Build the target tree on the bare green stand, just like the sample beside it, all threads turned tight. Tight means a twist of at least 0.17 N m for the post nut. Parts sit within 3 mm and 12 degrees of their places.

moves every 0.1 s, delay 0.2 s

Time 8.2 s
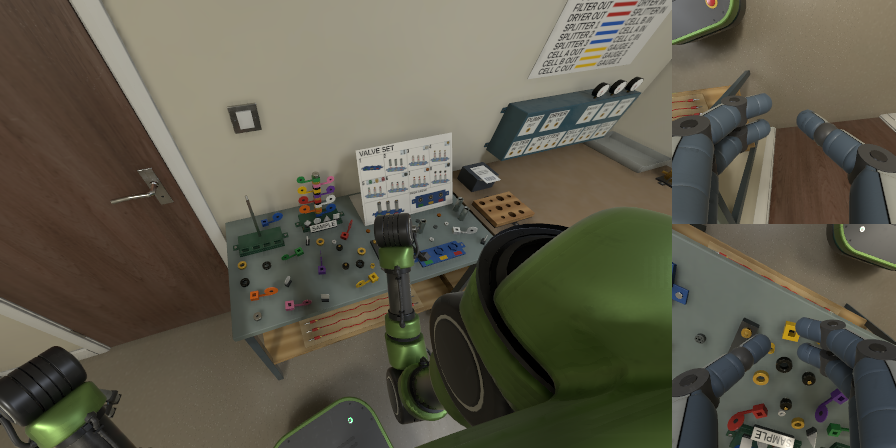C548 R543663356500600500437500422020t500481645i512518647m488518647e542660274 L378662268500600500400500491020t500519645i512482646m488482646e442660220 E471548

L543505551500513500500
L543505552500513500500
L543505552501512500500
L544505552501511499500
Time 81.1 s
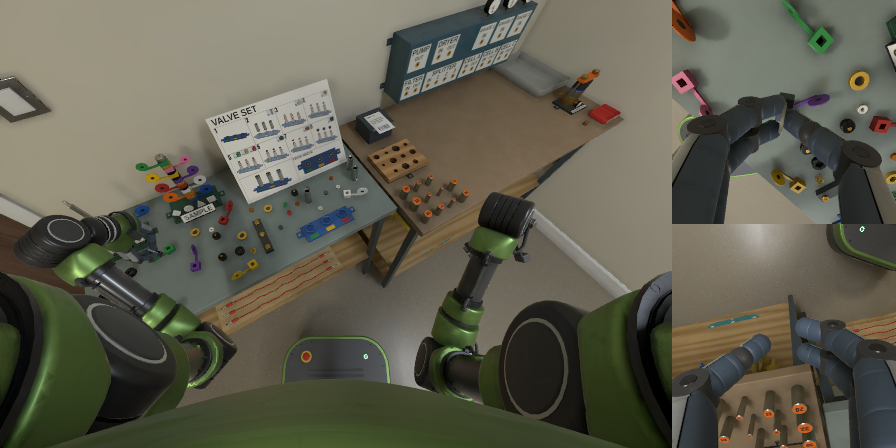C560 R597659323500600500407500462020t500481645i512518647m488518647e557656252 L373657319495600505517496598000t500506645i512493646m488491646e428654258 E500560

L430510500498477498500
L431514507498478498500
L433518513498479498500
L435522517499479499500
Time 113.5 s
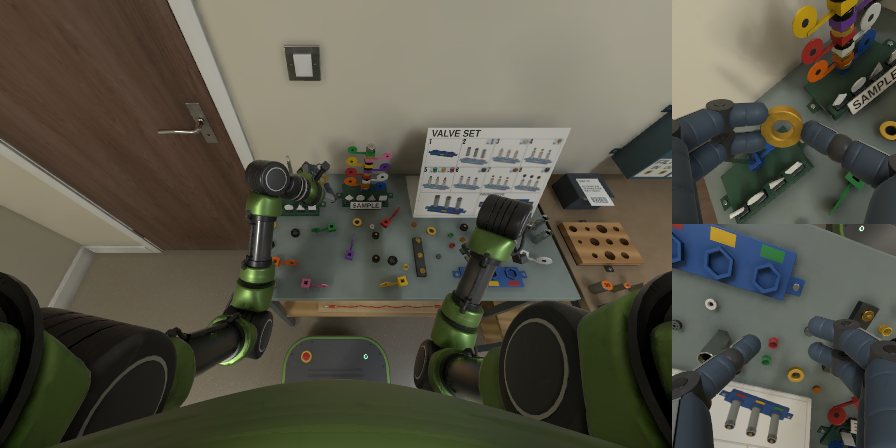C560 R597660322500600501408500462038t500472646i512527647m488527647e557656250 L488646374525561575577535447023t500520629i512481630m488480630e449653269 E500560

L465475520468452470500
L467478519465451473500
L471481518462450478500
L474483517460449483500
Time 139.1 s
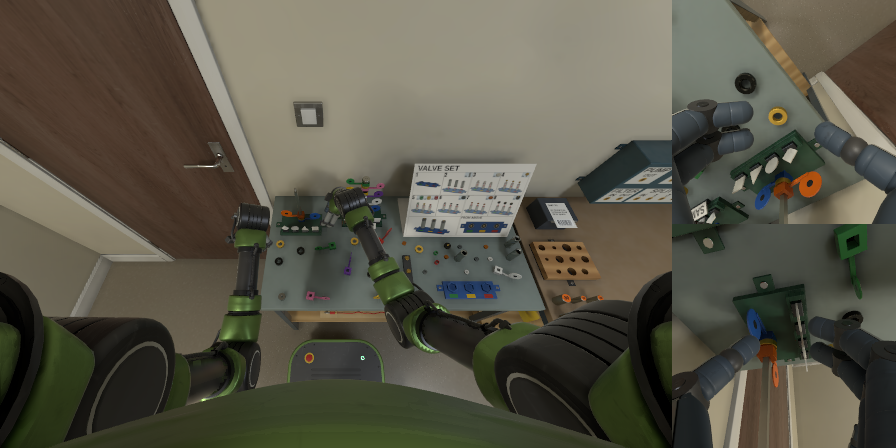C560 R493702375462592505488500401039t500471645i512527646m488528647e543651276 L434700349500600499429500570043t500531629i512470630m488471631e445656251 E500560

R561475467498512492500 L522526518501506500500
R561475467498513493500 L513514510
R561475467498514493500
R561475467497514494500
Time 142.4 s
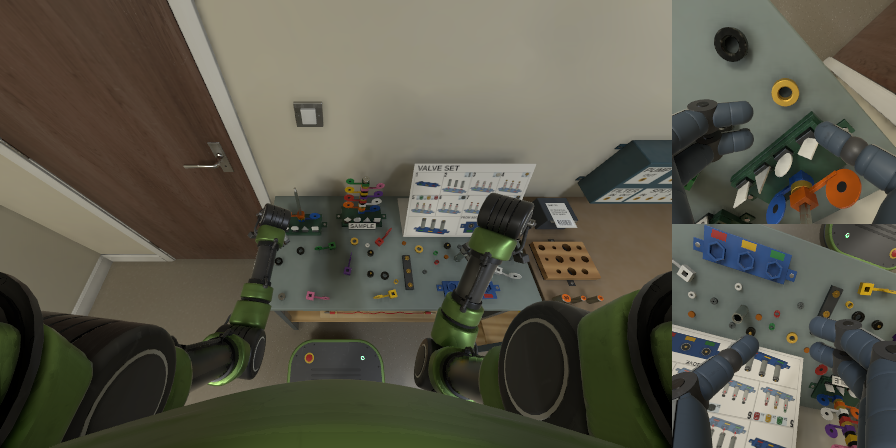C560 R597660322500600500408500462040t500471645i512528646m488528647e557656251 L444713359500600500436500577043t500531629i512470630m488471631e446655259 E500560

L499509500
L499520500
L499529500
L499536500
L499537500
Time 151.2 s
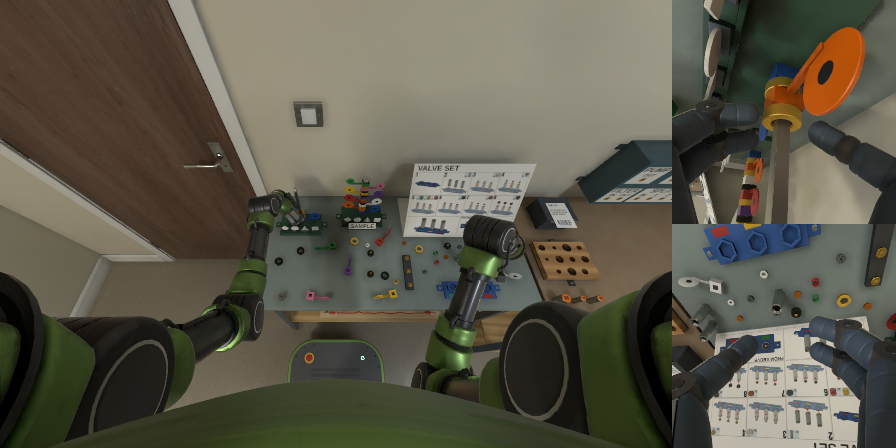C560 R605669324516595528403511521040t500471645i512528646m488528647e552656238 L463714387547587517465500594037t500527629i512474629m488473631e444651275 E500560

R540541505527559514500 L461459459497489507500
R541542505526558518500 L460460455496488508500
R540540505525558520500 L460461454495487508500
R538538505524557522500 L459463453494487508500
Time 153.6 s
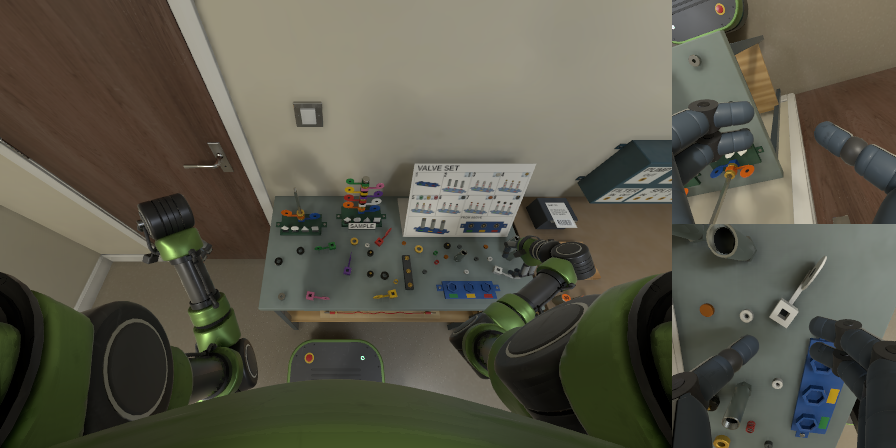C560 R650707332505600503514503401040t500471645i512528646m488528647e579652263 L402660321500600500407500537042t500531629i512471630m488471631e443656250 E500560

R500501501500530500500
hold
hold
R499499499500502500500
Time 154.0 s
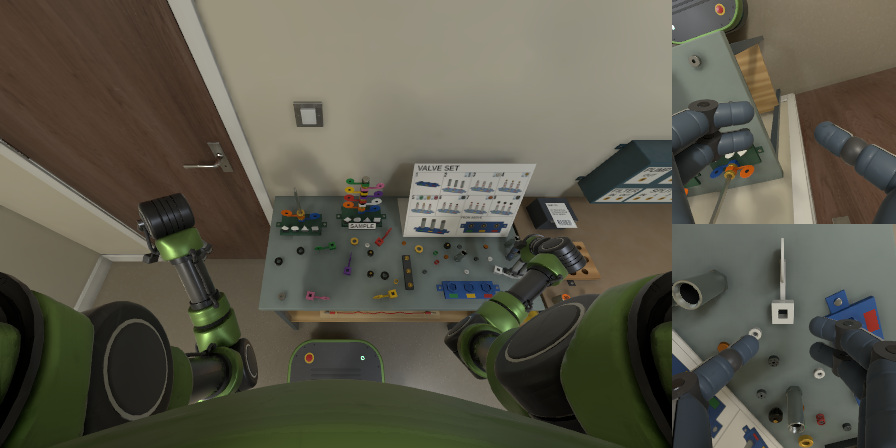C560 R651708332500600500460500408040t500471645i512528646m488528647e576652263 L402660321500600500407500537042t500531629i512471630m488471631e443656250 E500560

hold
hold
hold
hold
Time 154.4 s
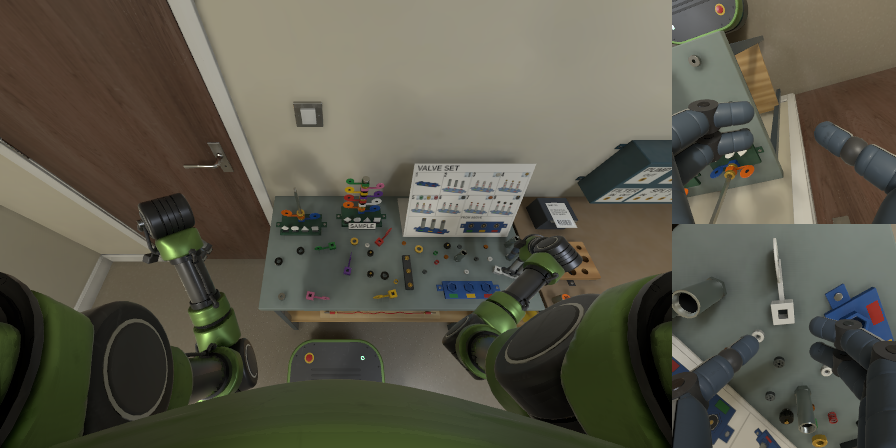C560 R651708332500600500455500411040t500471645i512528646m488528647e575653262 L402660321500600500407500537042t500531629i512471630m488471631e443656250 E500560

L498499498
R499499499
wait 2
R499503499 L499500499
R500509499
R500519499
R501528499
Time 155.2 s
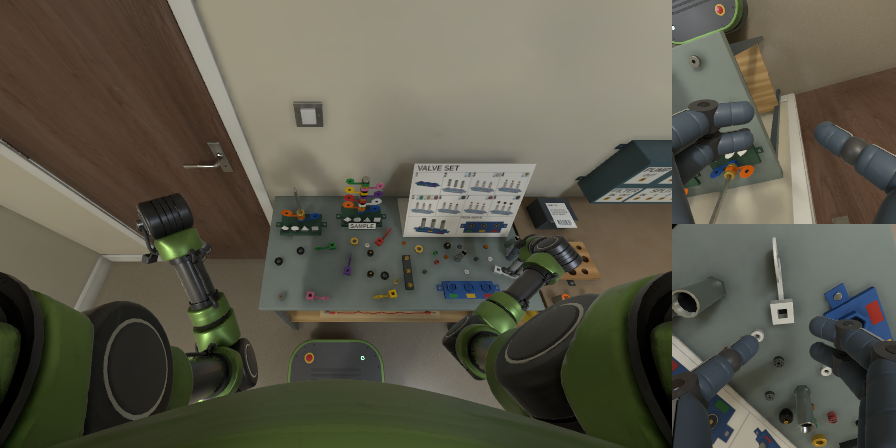C560 R650708332500600500455500411040t500471645i512528646m488528647e575653262 L402660321500600500407500537042t500531629i512471630m488471631e443656250 E500560

R500535499
R500537499
R500531499
R499522499
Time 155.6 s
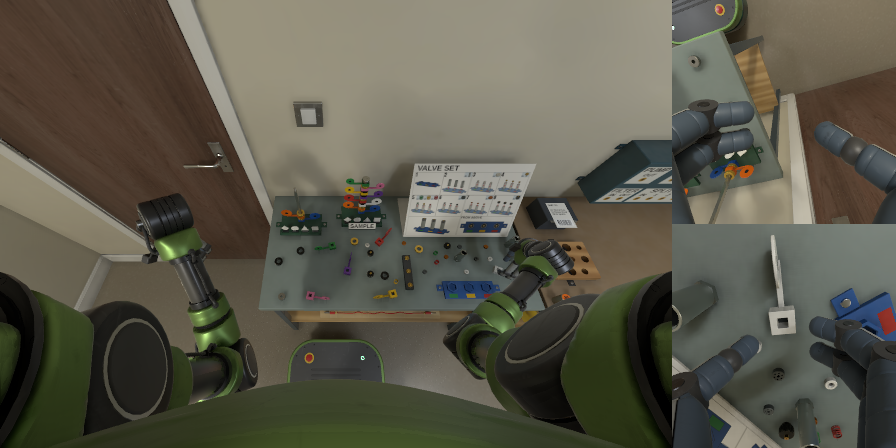C560 R651716332500600500455500411040t500471645i512528646m488528647e576652263 L402660321500600500407500537042t500531629i512471630m488471631e443656250 E500560

R499512499
hold
hold
hold
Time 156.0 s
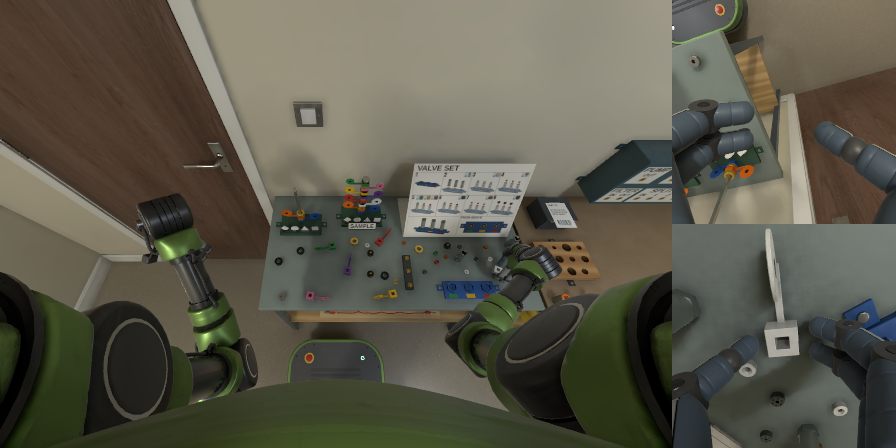C560 R651725332500600500455500411040t500471645i512528646m488528647e577652263 L402660321500600500407500537042t500531629i512471630m488471631e443656250 E500560

Rt500504500i500497500m500496500
Ri500496500m500495500
Rt500504500m500495500
Rt500504500i500496500m500495500
Rt500504500i500496500m500495500
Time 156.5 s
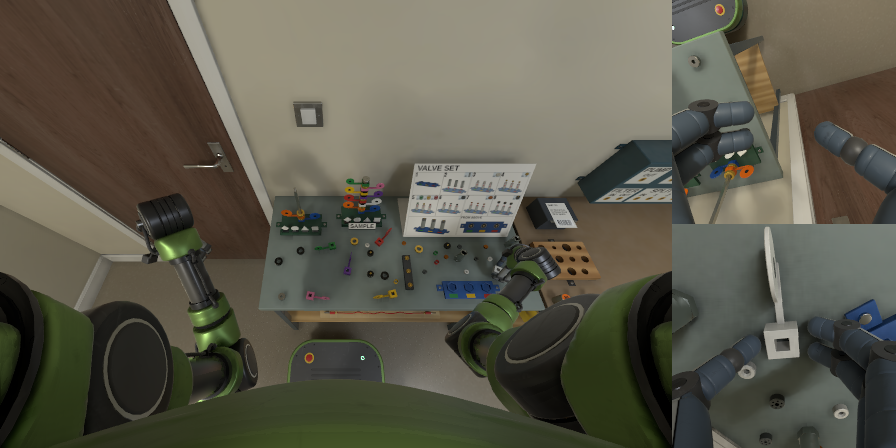C560 R651725332500600500455500411035t500474645i512526646m488526647e577652264 L402660321500600500407500537042t500531629i512471630m488471631e443656250 E500560

Rt500504500i500496500m500495500
Rt500504500i500496500m500495500
Rt500504500i500496500m500495500
Rt500499500i500496500m500500499
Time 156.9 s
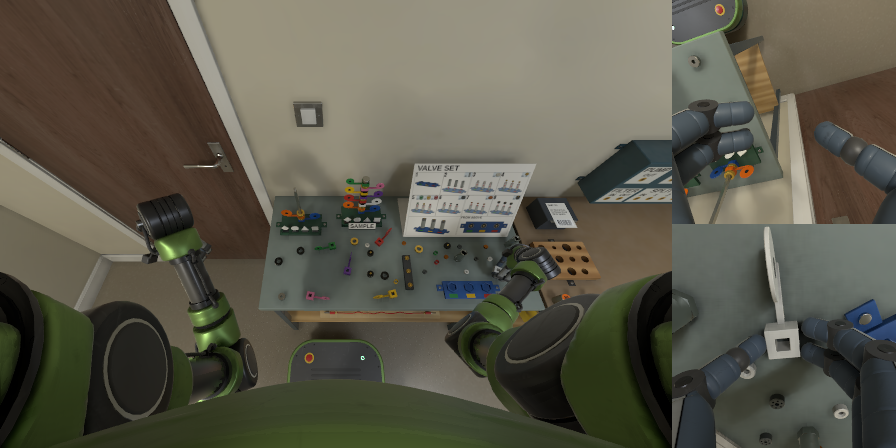C560 R651725332500600500455500411026t500478645i512522646m488520647e577652263 L402660321500600500407500537042t500531629i512471630m488471631e443656250 E500560

Ri500499500m500500499
Rt500506498i500497499m500494498
Rt500513496i500494498m500490497
R500498500t500517494i500490497m500487496
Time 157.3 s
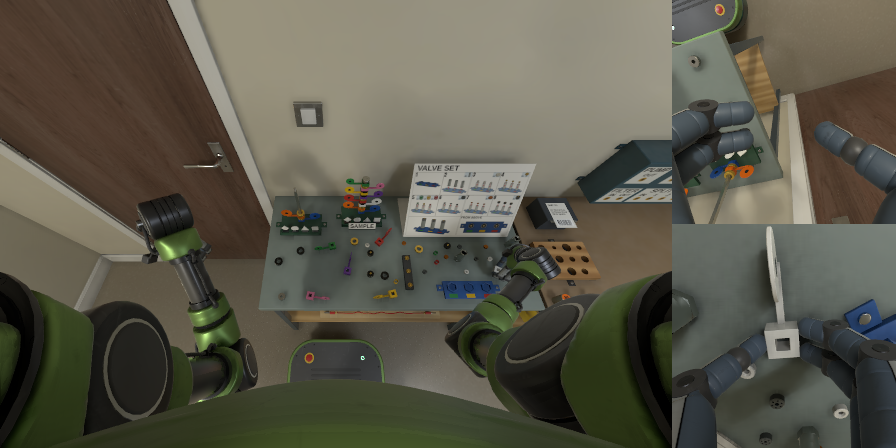C560 R651725332500600500455500411025t500477646i512519646m488519646e577652264 L402660321500600500407500537042t500531629i512471630m488471631e443656250 E500560

R499492500
R497483501500497499500m500487496
R489472505501483498500t500514495i500490496
R481463510502467497500
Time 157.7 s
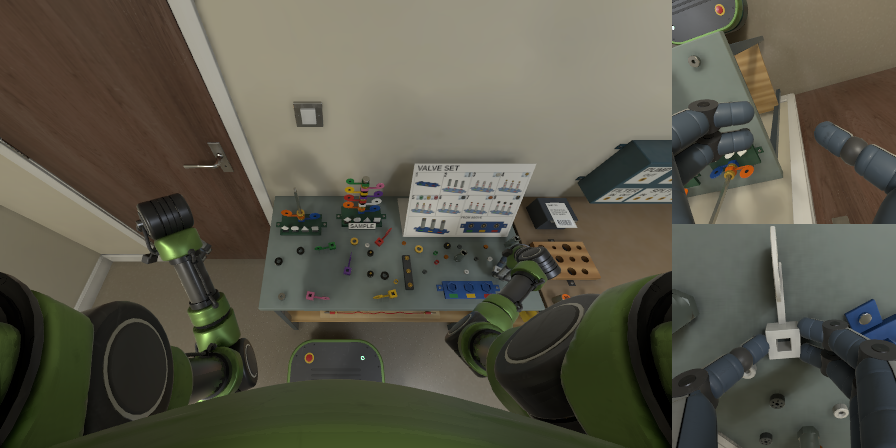C560 R651725332500600500455500411021t500481645i512519646m488518646e577652263 L402660321500600500407500537042t500531629i512471630m488471631e443656250 E500560

R472460515504452494500
R466461519506443490500
R462465521508439485500
R459470523510439481500
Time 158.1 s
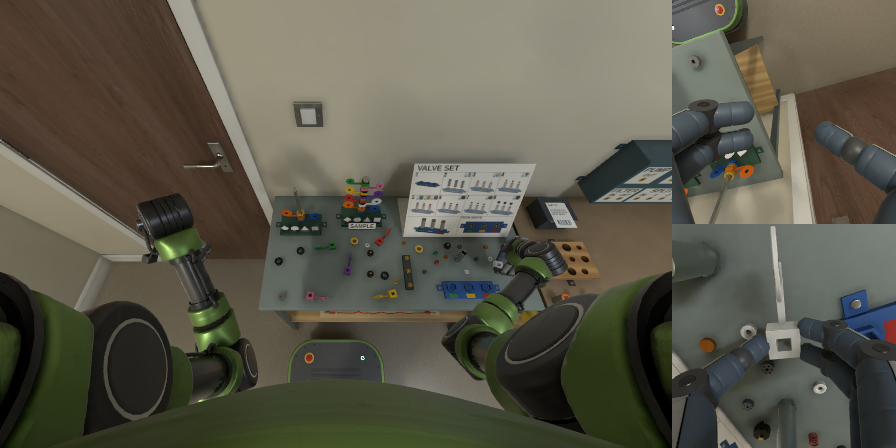C560 R646715335503600502482502402021t500481645i512519646m488518647e574653262 L402660321500600500407500537042t500531629i512471630m488471631e443656250 E500560

R457473524512440477500
R455475524513441474500
R454477525512443471500
R452478525511444470500
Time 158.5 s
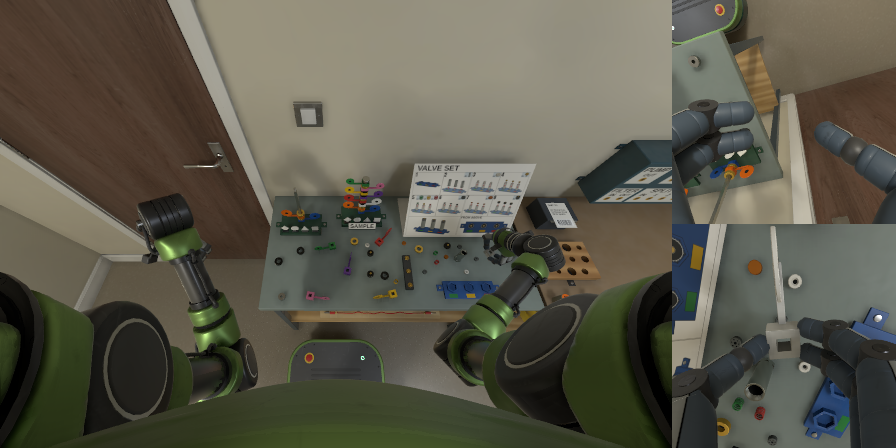C560 R632704344518596521556507417021t500481645i512519646m488518647e567655258 L402660321500600500407500537042t500531629i512471630m488471631e443656250 E500560

R451479526509445468500
R450479527507446467500
R448479526504447466500
R447478526502448466500
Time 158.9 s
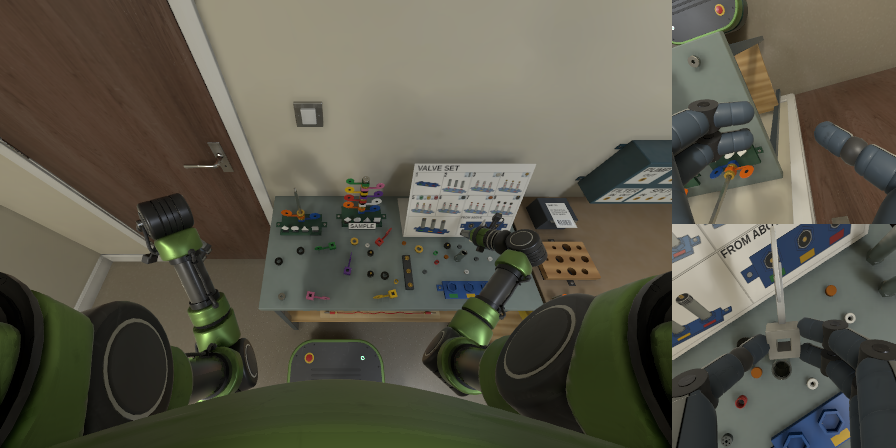C560 R617697353528584547593487466021t500481645i512519646m488518647e562656254 L402660321500600500407500537042t500531629i512471630m488471631e443656250 E500560

R445477525500449465500
R444475524498450465500
R443473522497451464500
R442471521496452464500
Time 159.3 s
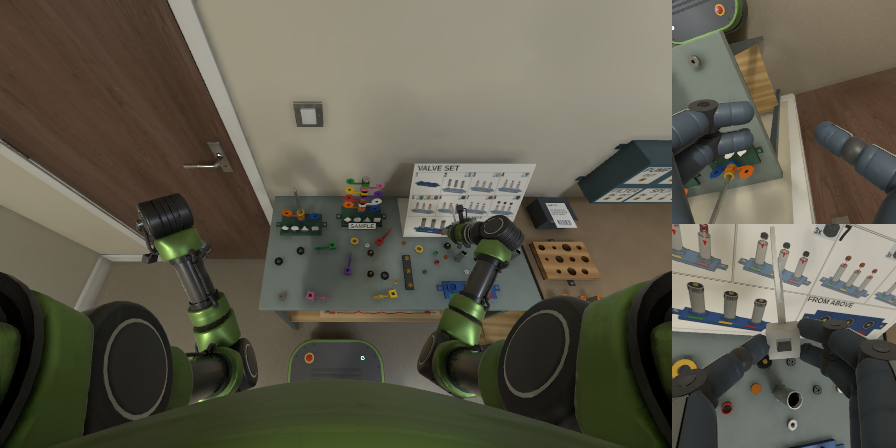C560 R602691361527573563588455514021t500481645i512519646m488518647e560656254 L402660321500600500407500537042t500531629i512471630m488471631e443656250 E500560

R440470519496453464500
R439469518496453464500
R438468517496454465500
R438467516497455465500
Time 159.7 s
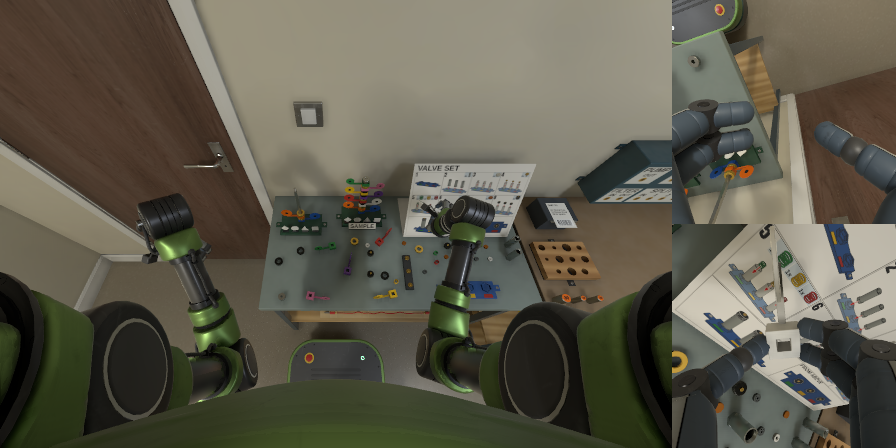C560 R583682368518566573544428554021t500481645i512519646m488518647e558656257 L402660321500600500407500537042t500531629i512471630m488471631e443656250 E500560

R438466514498457466500
R439465513499458467500
R439466511500459468500
R439465511501460468500
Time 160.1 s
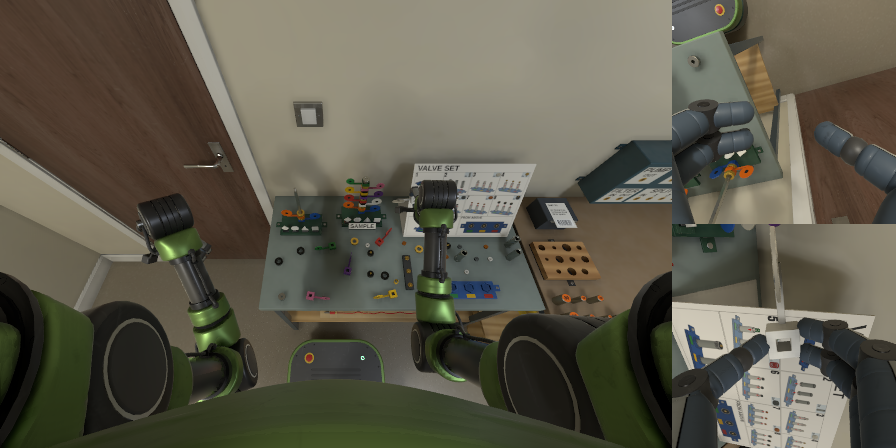C560 R563672374505564577483425564021t500481645i512519646m488518647e556655262 L402660321500600500407500537042t500531629i512471630m488471631e443656250 E500560

R438465509501461469500
R438464509502462470500
R438465508502462471500t500513496m500486495
R439464507502463472500
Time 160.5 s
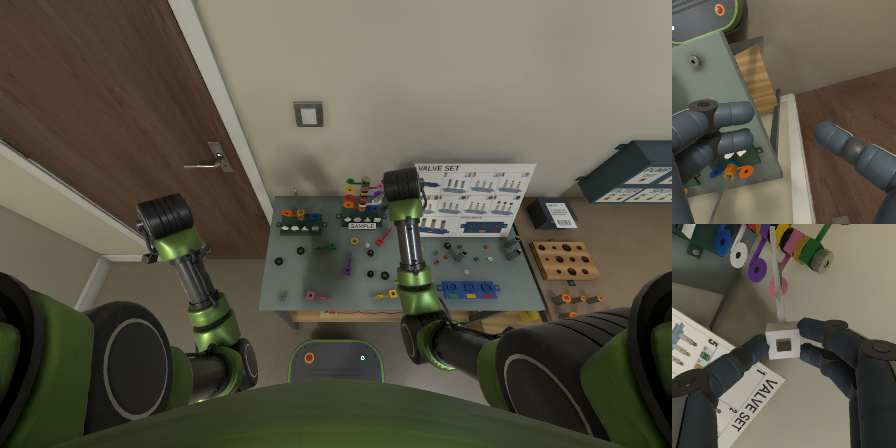C560 R543660378493564576433441544021t500481645i512519646m488518647e551654268 L402660321500600500407500537042t500531629i512471630m488471631e443656250 E500560

R439464506502463473500
R439464506502464473500
R438464506501463473500
R438464506500462472500
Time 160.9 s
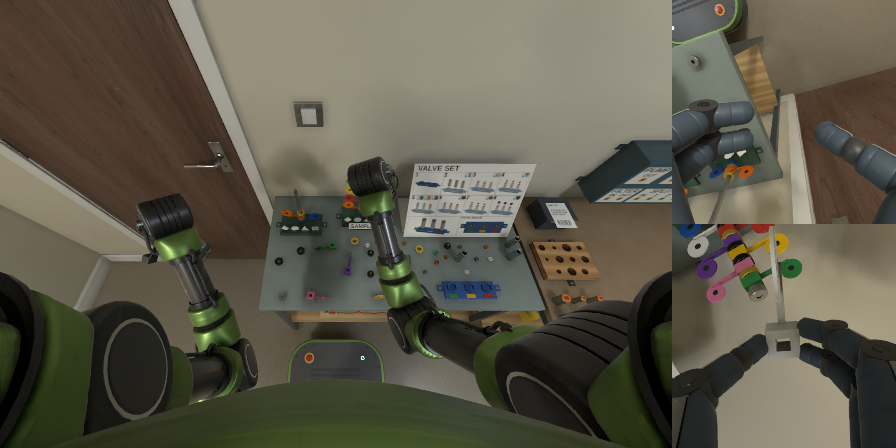C560 R522649380483567572406467508021t500480645i512518646m488518646e544651274 L402660321500600500407500537042t500531629i512471630m488471631e443656250 E500560

R438464506498460471500
R438464506496458470500
R438465507493455468500
R438466508489453467500
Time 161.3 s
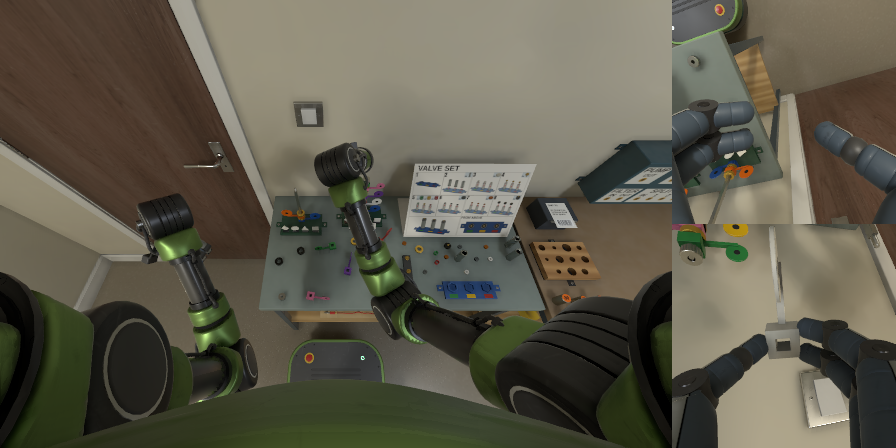C560 R499637383475575561408501461021t500480645i512518646m488518646e532645284 L402660321500600500407500537042t500531629i512471630m488471631e443656250 E500560

R441469508483451467500
R445472508478451467500
R452477507475451470500
R459483506475454474500
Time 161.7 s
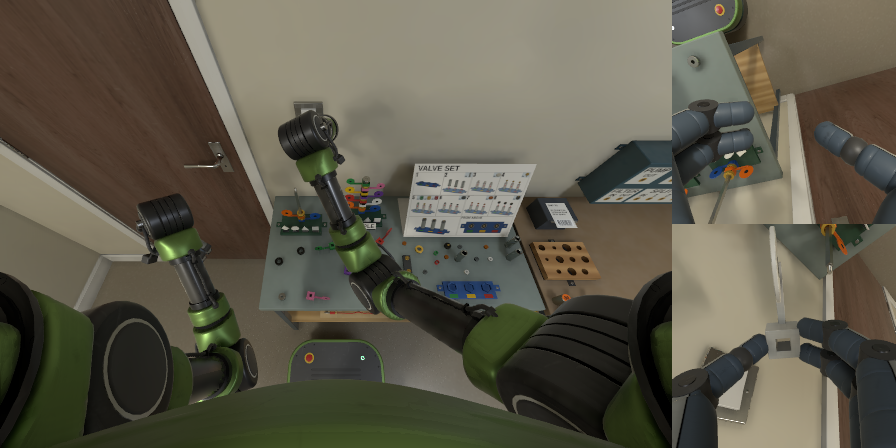C560 R481628385478589541438520424021t500480645i512518646m488518646e522636294 L402660321500600500407500537042t500531629i512471630m488471631e443656250 E500560

R469491504480464482500
R479498502486476489500
R489501500492487495500
hold
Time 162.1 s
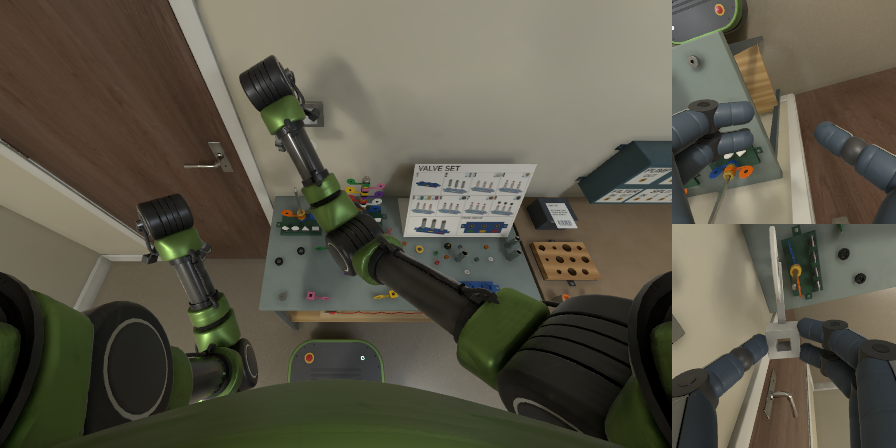C560 R467623386496600507489507401021t500480645i512518646m488518646e510617307 L402660321500600500407500537042t500531629i512471630m488471631e444656250 E500560

hold
hold
hold
hold
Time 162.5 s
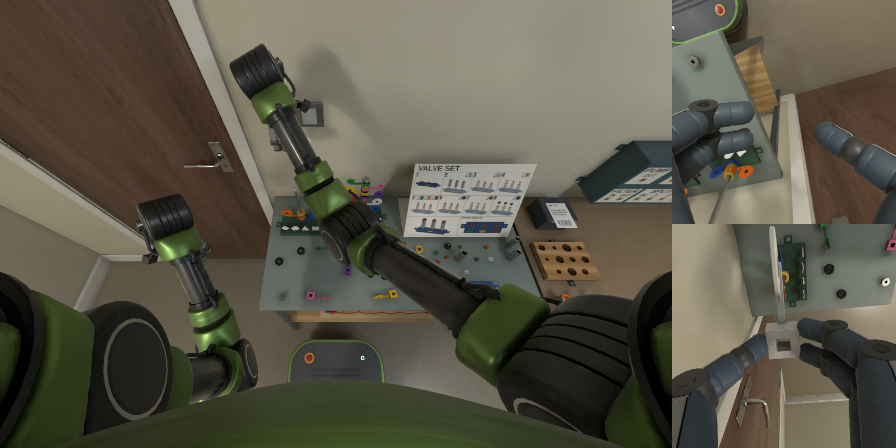C560 R463623387500600500500500400021t500480645i512518646m488518646e508612310 L402660321500600500407500537042t500531629i512471630m488471631e444656250 E500560

hold
R502499499
R503499498
hold
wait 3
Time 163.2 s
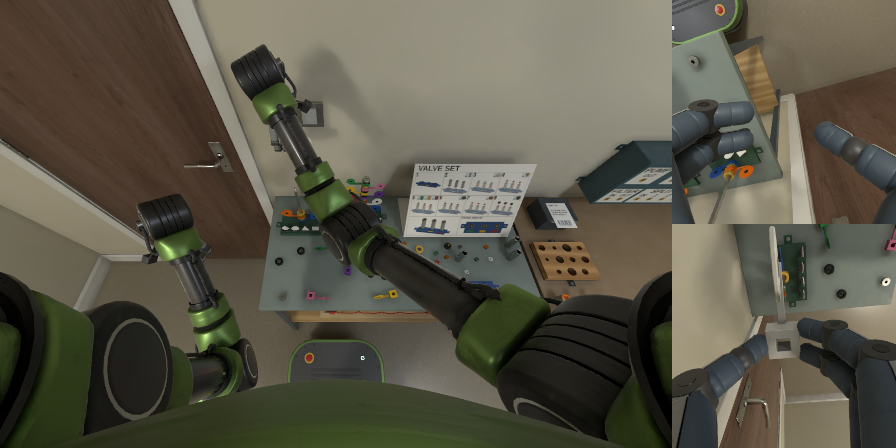C560 R464623386500600500500500400021t500480645i512518646m488518646e508613309 L402660321500600500407500537042t500531629i512471630m488471631e444656250 E500560

R501500499 L501501499
R501505499e500504501 L501505499e500506501
R502512499e500512501 L501512499e500513501
R502520499e500520501 L501520499e500521501
R502527499e500525500 L501528499e500525499
R501531499e500528500 L501531499e501527498
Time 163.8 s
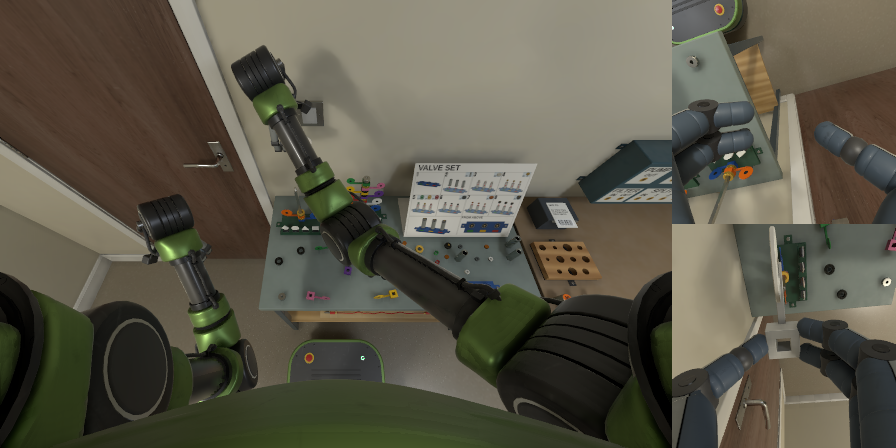C560 R464624387500600500500500400021t500480645i512518646m488518646e508613310 L402660321500600500407500537042t500531629i512471630m488471631e444656250 E500560

R501530499e500528500 L501530498e501528498
R501527498e500527500 L501528498e500528500
R501526498e499526501 L501527499e500528501
R501526498e499526501 L501526499e499528502
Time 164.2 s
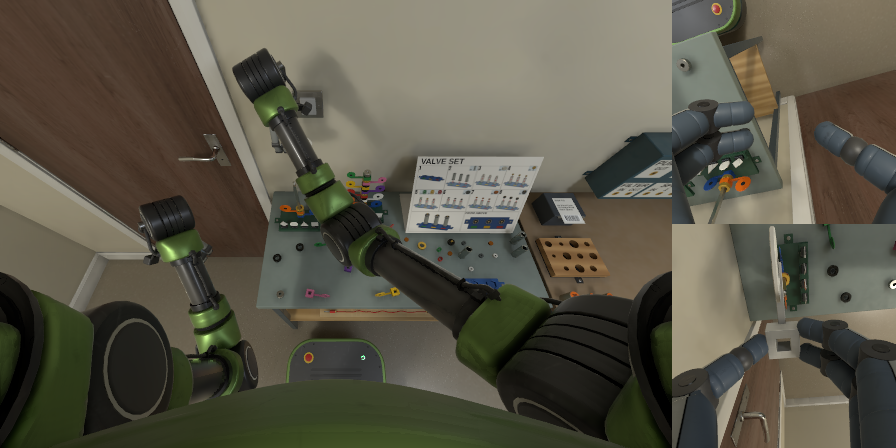C560 R464625387500600500500500400021t500480645i512518646m488518646e509613309 L402662321500600500407500537042t500531629i512471630m488471631e444656249 E500560

R501528499e500527501 L501528499e500528501
R501527499e500527501 L501527499e500528501
R501526499e500526501 L501527499e500528501
R502525499e500526501 L501526499e499528502
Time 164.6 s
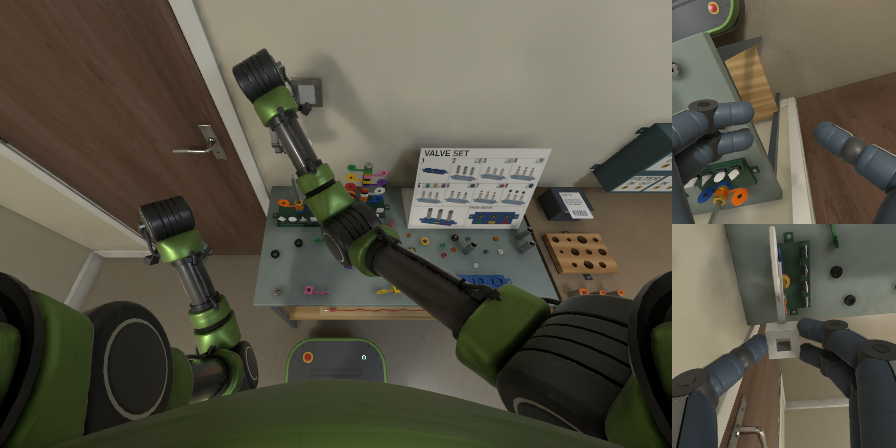C560 R464625387500600500500500400021t500480645i512518646m488518646e509615309 L402662321500600500407500537042t500531629i512471630m488471631e444657249 E500560

R502525499e499526501 L501526499e499528502
R502526499e500527501 L501527499e499528501
R501525499e499526501 L501525499e499528503
R501520498e498523502 L501520499e498527506
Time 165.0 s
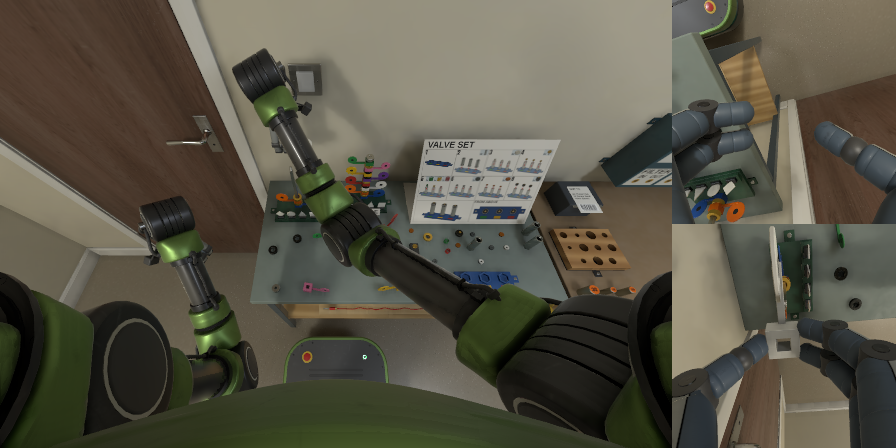C560 R464625387500600500500500400021t500480645i512518646m488518646e509613309 L402662321500600500407500537042t500531629i512471630m488471631e444656249 E500560

R501512498 L501512499e498519505
hold
hold
hold
